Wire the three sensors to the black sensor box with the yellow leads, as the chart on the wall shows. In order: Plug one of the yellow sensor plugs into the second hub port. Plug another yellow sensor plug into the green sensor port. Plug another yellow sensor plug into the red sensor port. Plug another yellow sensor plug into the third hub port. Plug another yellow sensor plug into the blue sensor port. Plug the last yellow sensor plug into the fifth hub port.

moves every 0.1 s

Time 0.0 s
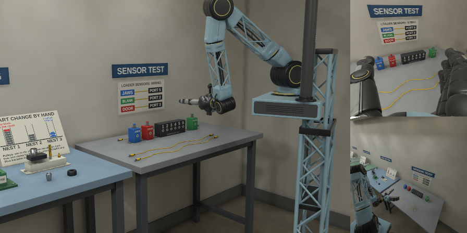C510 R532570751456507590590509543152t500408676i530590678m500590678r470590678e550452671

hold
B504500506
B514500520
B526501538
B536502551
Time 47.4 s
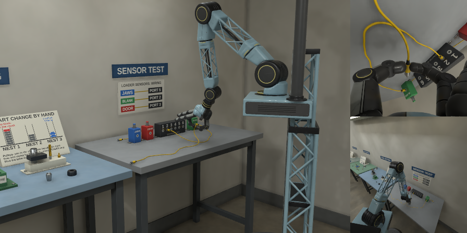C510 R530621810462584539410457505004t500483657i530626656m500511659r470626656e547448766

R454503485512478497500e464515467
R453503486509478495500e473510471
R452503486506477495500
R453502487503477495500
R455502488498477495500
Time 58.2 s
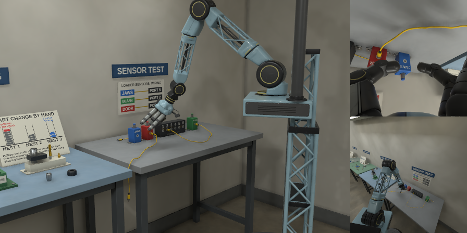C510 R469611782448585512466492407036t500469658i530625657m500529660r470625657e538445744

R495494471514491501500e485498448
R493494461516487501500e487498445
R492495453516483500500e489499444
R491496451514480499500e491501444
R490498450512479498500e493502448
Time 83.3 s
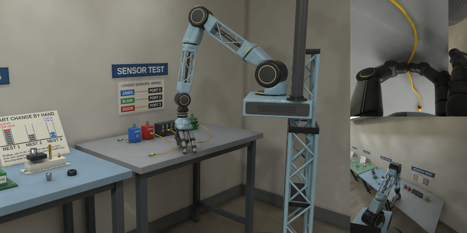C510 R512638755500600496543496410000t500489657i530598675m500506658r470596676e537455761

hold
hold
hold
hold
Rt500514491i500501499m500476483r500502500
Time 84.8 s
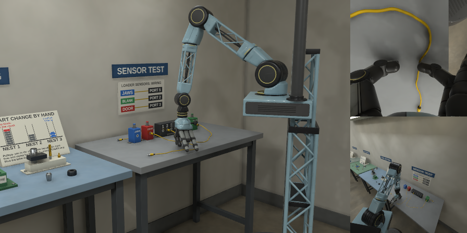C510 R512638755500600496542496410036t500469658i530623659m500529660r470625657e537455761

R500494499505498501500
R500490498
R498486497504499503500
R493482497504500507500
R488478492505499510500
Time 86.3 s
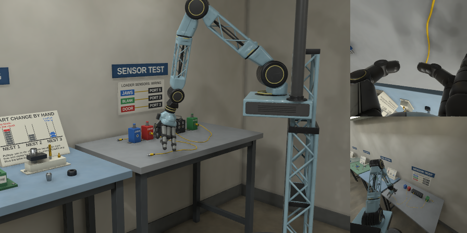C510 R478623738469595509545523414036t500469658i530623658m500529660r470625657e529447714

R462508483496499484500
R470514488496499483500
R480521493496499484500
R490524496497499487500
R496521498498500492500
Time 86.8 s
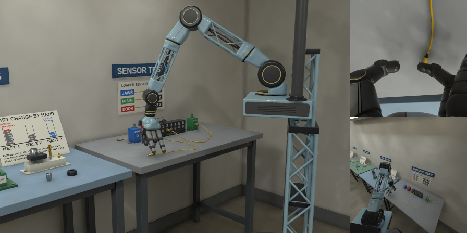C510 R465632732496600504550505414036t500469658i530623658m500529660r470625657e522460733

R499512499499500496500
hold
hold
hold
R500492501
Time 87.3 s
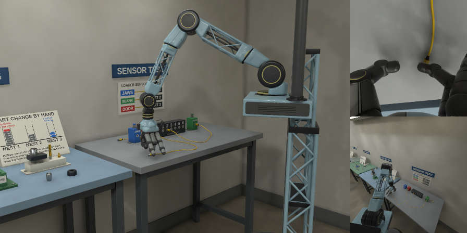C510 R465635731500600503550503414036t500469658i530623658m500529660r470625657e520464735

R500484501
R500474500
R501468500
R500463500
R500464500e518476497
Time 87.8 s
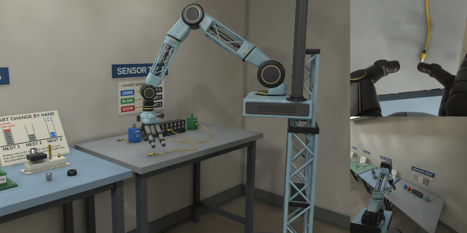C510 R465622732499600503550503414036t500469658i530623658m500529660r470625657e527454736

R500471500e515481497
R500479499
R500489500
hold
hold
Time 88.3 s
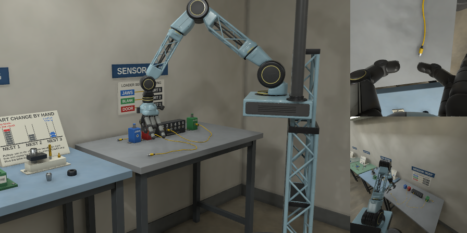C510 R465612732500600503550503414036t500469658i530623658m500529660r470625657e532448735

R500500500
R501501500t500501500m500498500
R503506497t500505500m500495500
R505515493t500502500m500499500
R507524488t500505498i500500499m500493497r500498502
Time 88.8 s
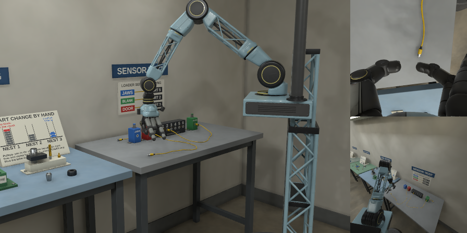C510 R466615730500600503550503414030t500472658i530623658m500526660r470625657e530450734

R509531484499501500500t500499500i500501498m500499500r500499500
R510534483498501500500t500499500m500499500
R510534485498502500500t500506498i500502498m500491497r500499501
R507529489t500501500i500505495m500500501r500504497
R504522493t500503500i500505496m500497500r500504496
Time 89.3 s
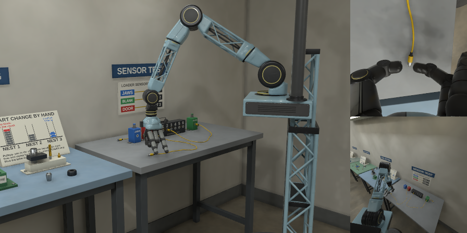C510 R470631723500600501548501413021t500475657i530619662m500519658r470621660e523459731

R502511497499500501500t500499501m500504502r500504496
R501504500m500503501r500504496
Ri500504496
hold
hold
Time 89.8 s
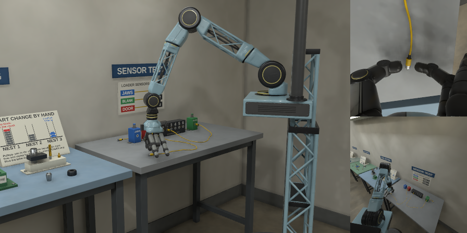C510 R470634722500600500548500413025t500474658i530622659m500523660r470621660e521461731

R500502500i500504496
R501504500
R501506500500499499500
R501506500
R500506500
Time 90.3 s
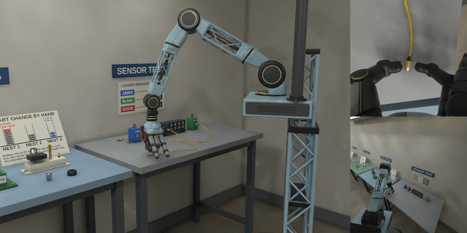C510 R471636722500600500549500413026t500474658i530622660m500523660r470622660e520462731

R500506500
R500506500
R500506500
R500506500
R500506500
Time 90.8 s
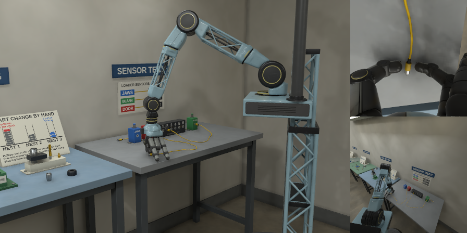C510 R471639722501600500549500413026t500474658i530622660m500523660r470622660e519465731

R500506500
R500506500
R500500500r500505496
Rr500506495
Rr500502498
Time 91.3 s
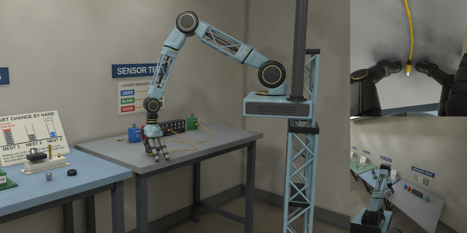C510 R470640722500600500549500413026t500474657i530622660m500523660r470625656e518466731

hold
hold
Rr500502498
Rt500502501i500503497m500498501r500502498
Rt500505500m500496500
Rm500495500
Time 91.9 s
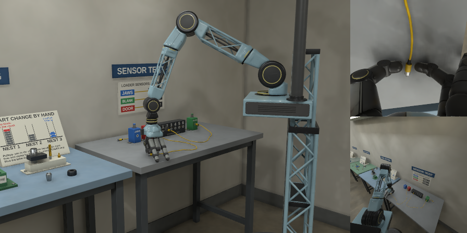C510 R471640722500600500549500413022t500476658i530621660m500522660r470622659e518466731

Rt500504500m500495500
Rt500503500m500495500
Rt500503500m500495500
Rt500503500m500495500
Rt500504500m500495500
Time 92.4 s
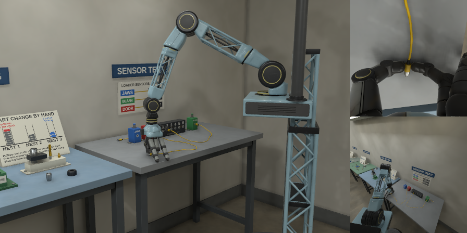C510 R471640722500600500549500413010t500481658i530621660m500514660r470622660e518466731

Rt500500499m500499500
Rt500507496i500501499m500488493r500500499
Rt500513492i500498502m500478485r500497503
Rt500517490i500494505m500473481r500494505
R500499500i500493505m500475482r500492506
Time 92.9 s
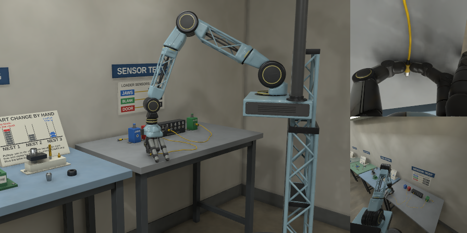C510 R471640722501600500549500413005t500483657i530618663m500511658r470620661e518466731

R500498500t500518490i500492506m500474482r500490507
R500495501i500493505
R500493502i500492505m500473482r500492506
R500489501r500492505
R500485500i500493504r500492505
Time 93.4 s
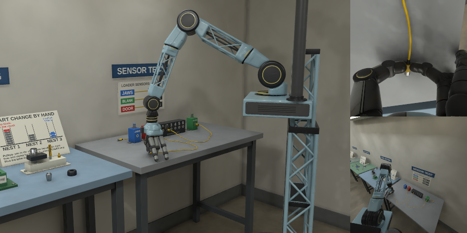C510 R471638722501600500549499413004t500484657i530609669m500512659r470610669e520463732

R500481499i500492504r500496503
R501478500i500492504r500495503
R500478500i500493503r500498501
R500486500i500494503r500503498
hold
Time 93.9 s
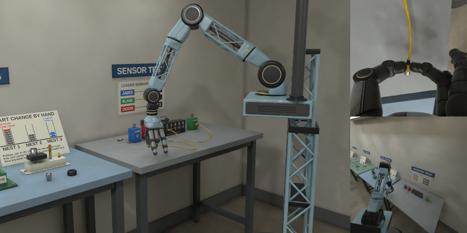C510 R471628722500600500549500413004t500484657i530598675m500512659r470599676e525456732

hold
hold
hold
Ri500512494r500507495
Ri500518490
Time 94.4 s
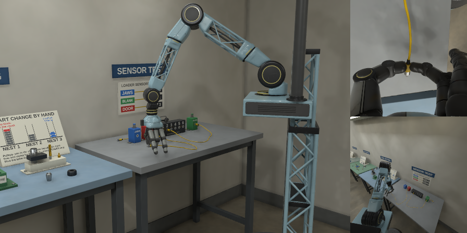C510 R471628722500600500549500413004t500484657i530602673m500512659r470608670e525456732

Ri500517489r500507495
Ri500517488r500507495
Ri500515488r500507495
Rr500506495
Ri500504496r500506495
Ri500505495r500506495
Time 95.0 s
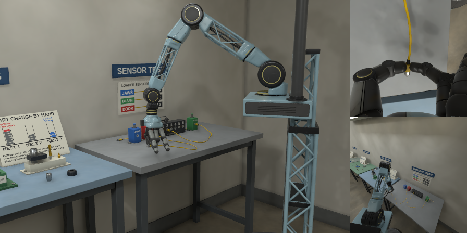C510 R471628722500600500549500413004t500484657i530622659m500512659r470615666e525456732

hold
hold
R501491503500501501500
R503483506500501503500
R506476514500503509500
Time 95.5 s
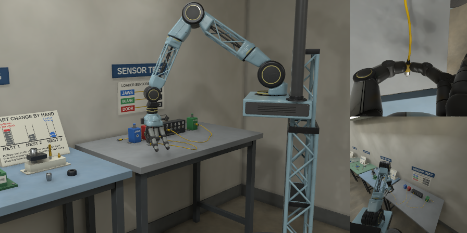C510 R471625723499600500548501412004t500484657i530624658m500512659r470618663e527453732

R511476522500506514500
R515477532500509519500
R518479539501511522500
R520482544502512523500
R520484546503514522500e508487476
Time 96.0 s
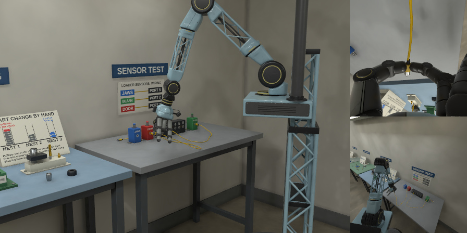C510 R478614739467594504532515406004t500484657i530624658m500512659r470619662e539439727

R521487549504516519500
R522490553504518517500
R522493555503519513500
R522496556501520510500
R521499557499521506500
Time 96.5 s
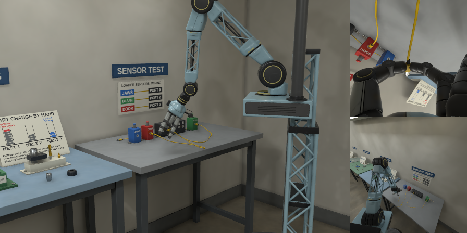C510 R488608766447582521496522403004t500484657i530624658m500512659r470619662e539439727

R522501558497521504500e505504533
R520504556494520502500e510503542
R520506554492518501500e514504546
R516507545491514500500e514504541
R512507534491510500500e516503539
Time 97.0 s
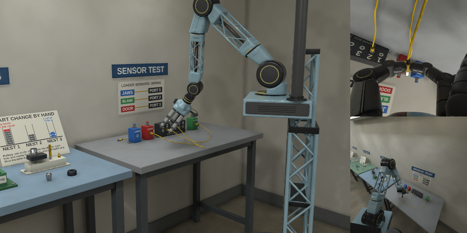C510 R498611793453583529464511407004t500484657i530624658m500512659r470619662e544441747

R510507527491508499500e520502540
R510507526491507499500e525503543
R508506522491505499500e526503541
R506505517491503499500e527503539
R504504514492503500500
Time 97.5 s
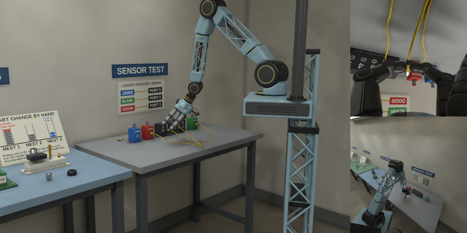C510 R502614805457588521454498411004t500484657i530624658m500512659r470619662e555442766

R505505514492503500500
R505505514492502500500
R505505514492502499500
R504505513492502499500
R503506511492502500500
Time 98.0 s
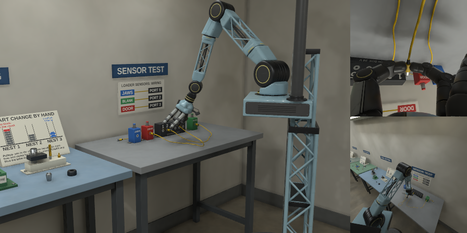C510 R505617811459591511449487415004t500484657i530624658m500512659r470619662e570446785

R503504511493501500500
R504504511493501500500
R503504510493501500500
R503505511492502500500
R502505511492501500500
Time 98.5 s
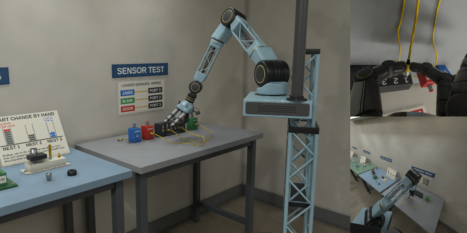C510 R506619817460592501447478418004t500484657i530624658m500512659r470619662e590455804

R502504511492501500500
R503506512491501500500e543536532
R502508516488502500500e546545534
R502510520486502500500e545553534
R502511521484501500500e538554529
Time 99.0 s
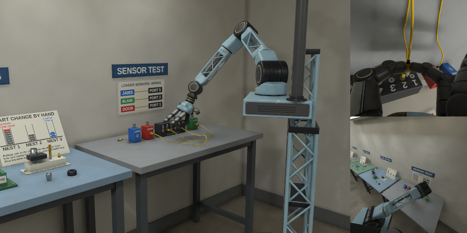C510 R507623824461591486444464425004t500484657i530624658m500512659r470619662e612475821

R500513522483501500500e527554524
R496515522482501500500e516556521
R494514521485501501500e507549516
R493512517489501501500
R494506509494500500500
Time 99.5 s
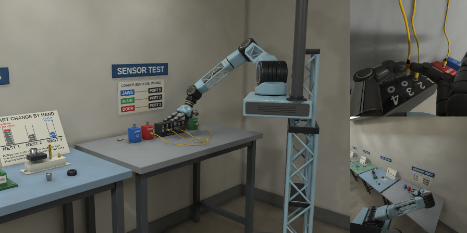C510 R506629834460584463443445438004t500484657i530624658m500512659r470619662e619499830

R497503503498500500500
R499501500
hold
hold
hold
R499500501
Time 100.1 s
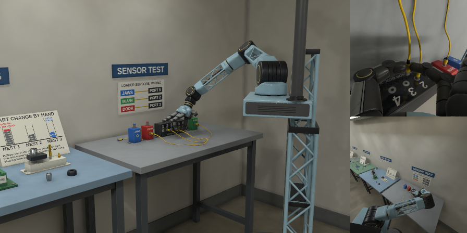C510 R505630834460583461443444439004t500484657i530624658m500512659r470619662e619502831

R497500503
R495500504
R495500504
R495500503
R496501503
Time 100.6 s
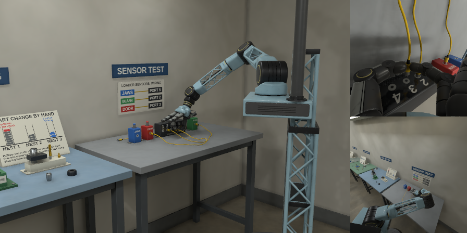C510 R503630836460583461443444439004t500484657i530624658m500512659r470619662e617503831

R495501504
R495501504
R495500504
R496500504
R496499505500501500500
